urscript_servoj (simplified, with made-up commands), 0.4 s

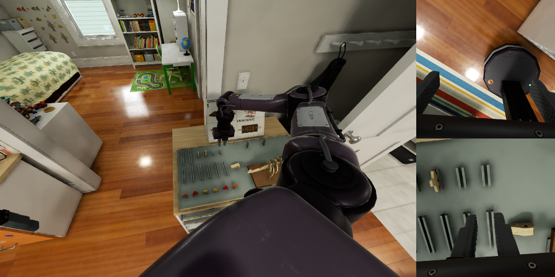R joints 78 69 -99 83 -70 -2 134, 459 -446 964, -1 0 -100, -50 -87 0, 20. L joints 146 53 -135 117 -80 29 144, 421 276 1220, 0 0 -100, 0 -100 0, 110. Torso joints 878. Base. Head -40 48. Camera 116 -52 1588, 51 -43 -75, -64 -77 0
right: servoj([1.3582, 1.1989, -1.7221, 1.4490, -1.2162, -0.0348, 2.3420])
right: rq_move(208)
left: servoj([2.5567, 0.9290, -2.3557, 2.0474, -1.3908, 0.5004, 2.5115])
left: rq_move(0)
set_torso([0.878])
set_base([0.000, 0.000, 0.0000])
set_head([-0.6967, 0.8385])

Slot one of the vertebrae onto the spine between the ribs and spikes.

right: servoj([1.2986, 0.9062, -1.7093, 1.1754, -1.1794, -0.0220, 2.3683])
left: servoj([2.5587, 0.9307, -2.3551, 2.0501, -1.3920, 0.5009, 2.5124])
set_base([0.000, 0.000, 0.0002])
set_head([-0.6957, 0.8385])
